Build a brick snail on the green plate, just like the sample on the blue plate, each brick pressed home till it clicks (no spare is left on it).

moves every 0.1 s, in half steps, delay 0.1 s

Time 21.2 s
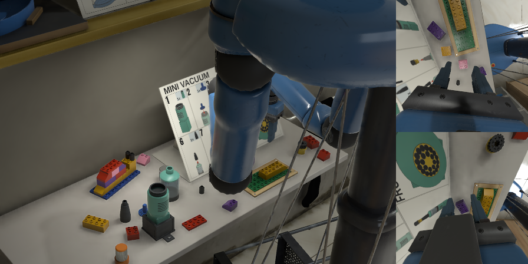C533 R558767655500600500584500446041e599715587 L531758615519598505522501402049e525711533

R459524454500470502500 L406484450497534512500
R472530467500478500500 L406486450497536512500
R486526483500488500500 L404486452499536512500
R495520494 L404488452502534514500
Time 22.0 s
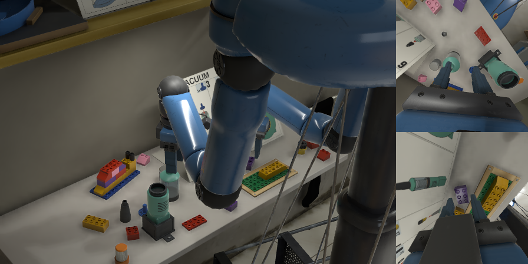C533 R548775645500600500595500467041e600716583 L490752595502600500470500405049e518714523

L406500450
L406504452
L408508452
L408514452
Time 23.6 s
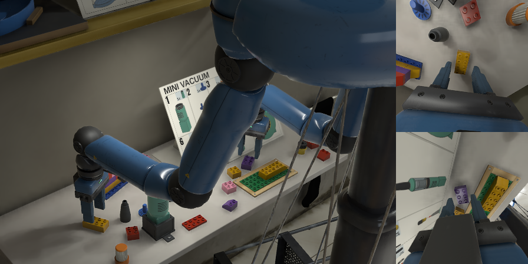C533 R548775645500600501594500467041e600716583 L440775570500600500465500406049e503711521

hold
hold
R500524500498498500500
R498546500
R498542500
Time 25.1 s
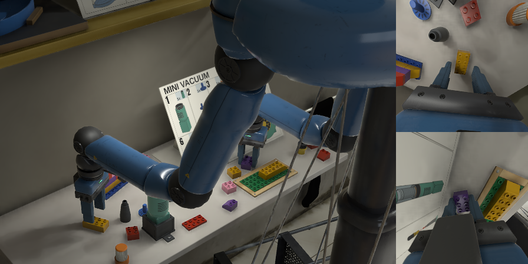C533 R548784645500600500595500468031e599715584 L440775570500600500465500406049e503711521

hold
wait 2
R500488500
R504474500500504500500
R515460494500518500500
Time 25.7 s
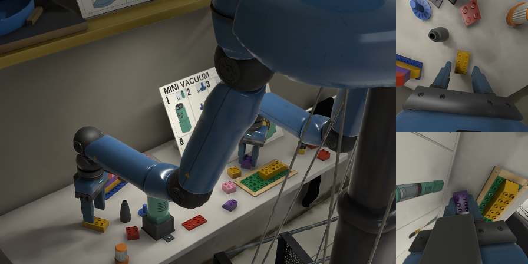C533 R548782645500600500595500468030e599715584 L440775570500600500465500406049e503711521

R531452487500530500500
R542456481500534500500
R550464480500534500500
R554470480500536498500
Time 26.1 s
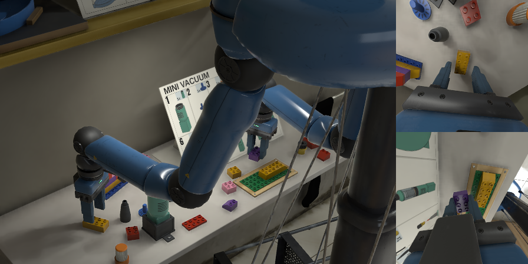C533 R555773642499600500585501448030e603716579 L440775570500600500465500406049e503711521

R554476478500536498500
R546494481500532500500
R538510484500526500500
R523518491500516498500
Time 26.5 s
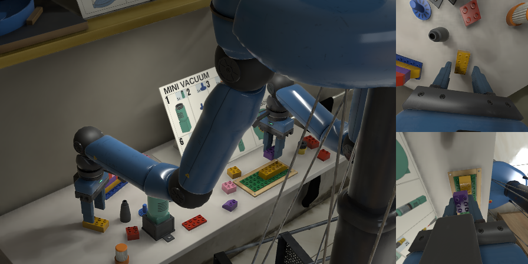C533 R566769637500600500569500428030e610716571 L440775570500600500465500406049e503711521

R508518497
R500514500
R498508500
hold
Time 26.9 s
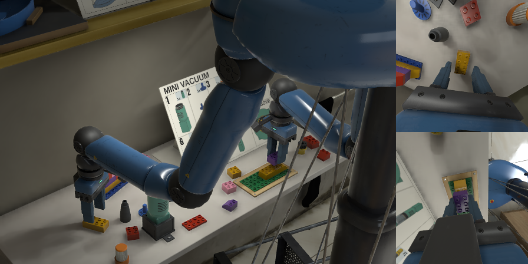C533 R568773636501600500566500424030e611716569 L440775570500600500465500406049e503711521

R500500500
hold
hold
R500508500 L502526500
R502516500 L502548500
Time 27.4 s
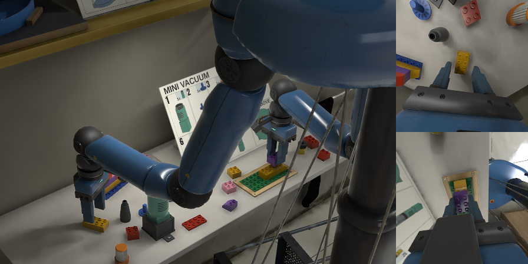C533 R568773636500600500566500425030e611716569 L440776570500600500465500406049e503711521

R502516500 L500542502
R500510500 L500524502
R500508498 L500510500
R500506500
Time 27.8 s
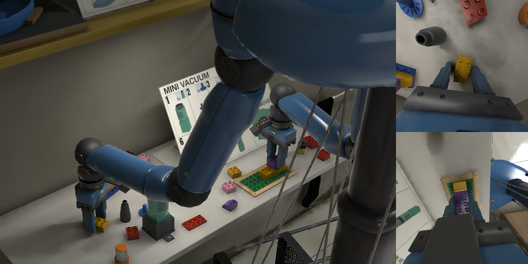C533 R568776636500600500566500425030e611716569 L440784570500600500465500406049e503711522

R500504500 L500500500
L500500500
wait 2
R500510500
R500518500
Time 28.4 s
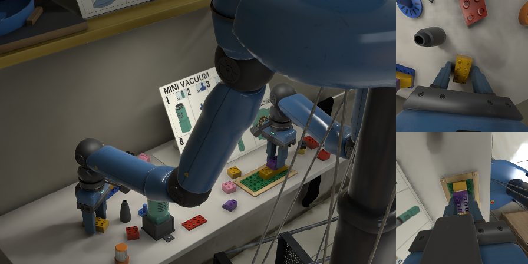C533 R568777636500600500566500425030e611716569 L440784570500600500465500406049e503711522

R500524500
R500526500
R500528500
R500530500500500500500
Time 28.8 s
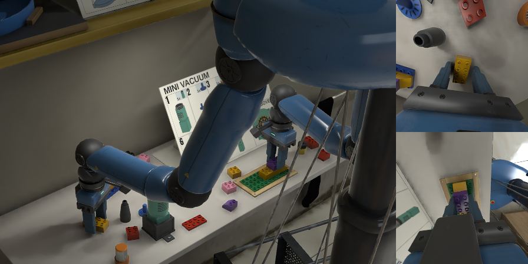C533 R568778636500600500566500425030e611716569 L441784570500600500465500406049e503711522

hold
hold
R500516500500500500514 L498500504500500500469
R500504500
R500500500
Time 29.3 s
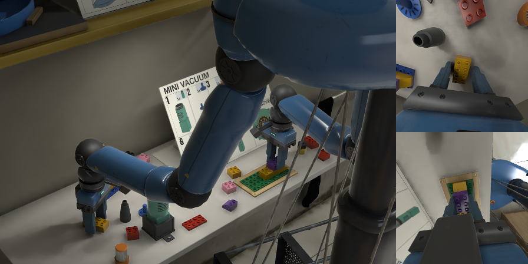C533 R568778636500600500566500425030e611716569 L441784570500600501465500406049e503711522

hold
hold
hold
hold
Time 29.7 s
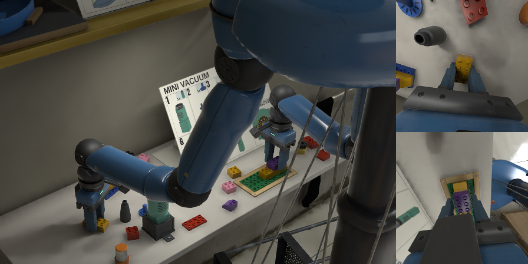C533 R568778636500600500566500425044e611716569 L440784570500600500465500406031e503711522

hold
hold
hold
R500486500 L500486500
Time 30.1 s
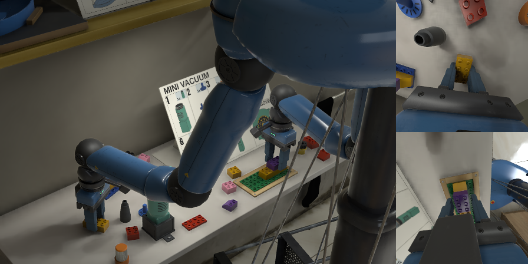C533 R568778636500600500566500425044e611716569 L440784570500600500465500406030e503711522

R500470500 L502468500500498500500
R500456500 L506444503500488500500
R502450500 L515422506498480500500
R502460500 L532414515498476498500
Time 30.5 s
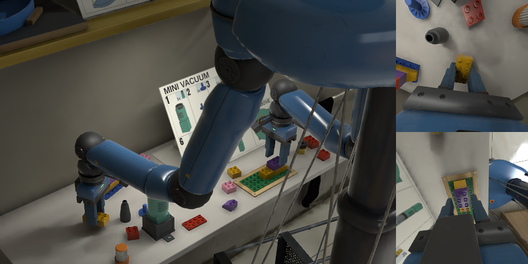C533 R568772636500600500566500425044e611716569 L441777570499600501469500405030e504712521

R500476500 L549416523500476498500
R500490500 L566426531500474498500
L579442538500474498500
L587458543500474500500
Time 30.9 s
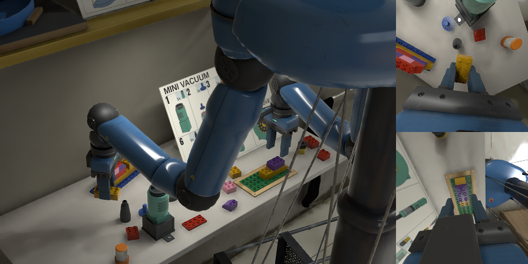C533 R568766636500600500566500425044e611716569 L451759575500600500487500401030e508713520

L591470544500474500500
L594480546500474498500
L596488548500474498500
L596494546500474498500
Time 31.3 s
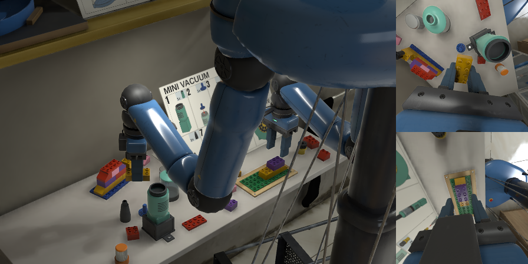C533 R568766636500600500566500425044e611716569 L471751584499600500507500400030e515714521

L596500546502474498500
L596508546502474500500
L596516546500474500500
L589528543500474498500
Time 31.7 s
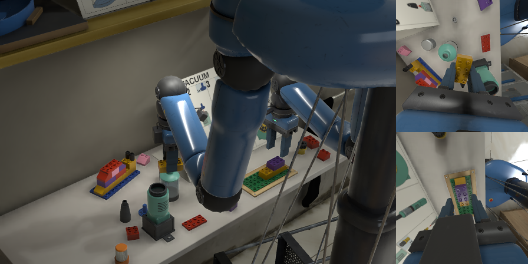C533 R568766636500600500566500425044e611716569 L492751594499600500527500404030e520714522

L577540538502476498500
L553550526502480498500
L530552515500484500500
L515540506500490500500
